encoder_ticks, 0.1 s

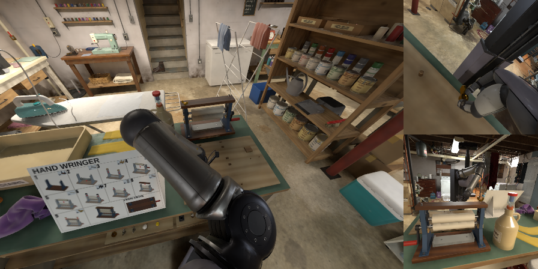R joints 113 0 -36 122 39 -48 153, 192 -313 52, -13 -17 -98, -79 61 0, 4, tips 13 26 104, 14 49 105, 6 37 53, -9 36 47. Torso joints 828. Base. Head -56 46. Camera 96 -69 682, 39 -58 -72, -83 -56 0
3336,2053,1638,3436,2494,1503,3790,4,13,26,104,14,49,105,6,37,53,-9,36,47,828,0,0,2048,1413,2567

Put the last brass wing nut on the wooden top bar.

3336,2055,1637,3435,2493,1504,3789,0,14,39,100,16,37,101,6,37,54,-8,35,48,828,-2,-2,2048,1414,2567
